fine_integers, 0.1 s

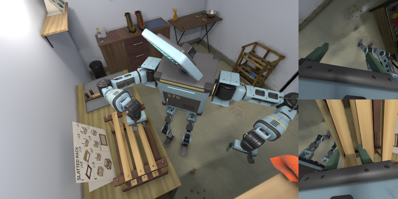R 396 -182 299, 0 0 -100, 66 -75 0, 53. L 261 436 135, 0 -1 -100, 0 -100 1, 110. Base. Camera 726 121 1084, -55 -33 -77, -41 91 -9
39589,-18201,29944,29376,11135,43,5273,26092,43556,13504,31357,-11,3,11000,0,0,0

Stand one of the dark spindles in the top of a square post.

39566,-18317,29918,29390,11132,52,5273,26077,43471,13545,31369,-15,0,11000,-272,-330,-834
